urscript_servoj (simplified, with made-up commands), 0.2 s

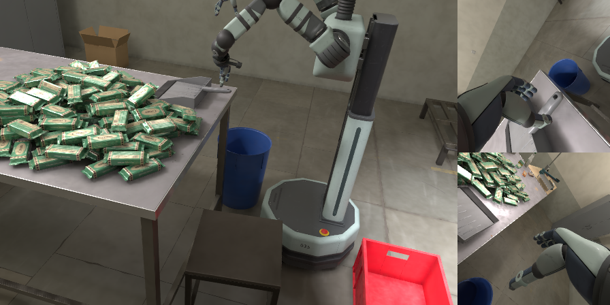R joints 147 12 53 88 58 -20 -15, 558 -81 1146, 0 0 -100, 100 0 0, 81, tips 13 -10 103, 18 89 104, 3 90 105, -11 90 102. L joints 128 -2 -26 95 -67 -23 -72, 488 172 932, 8 -1 -100, -1 100 -1, 52, tips 13 -7 105, 18 -72 106, 3 -72 105, -10 -73 102. Torso joints 707. Camera 112 1652 1544, 18 -82 -54, -96 -26 7
right: servoj([2.5581, 0.2111, 0.9268, 1.5313, 1.0130, -0.3533, -0.2597])
right: rq_move(0)
right: set_thumb([0.013, -0.010, 0.103])
right: set_index([0.018, 0.089, 0.104])
right: set_middle([0.003, 0.090, 0.105])
right: set_ring([-0.011, 0.090, 0.102])
left: servoj([2.2427, -0.0263, -0.4624, 1.6604, -1.1742, -0.3994, -1.2504])
left: rq_move(90)
left: set_thumb([0.013, -0.007, 0.105])
left: set_index([0.018, -0.072, 0.106])
left: set_middle([0.003, -0.072, 0.105])
left: set_ring([-0.010, -0.073, 0.102])
set_torso([0.707])

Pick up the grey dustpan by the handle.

right: servoj([2.5576, 0.2105, 0.9265, 1.5300, 1.0128, -0.3537, -0.2602])
left: servoj([2.1779, 0.0061, -0.4183, 1.5184, -1.1563, -0.4262, -1.1774])
left: rq_move(89)
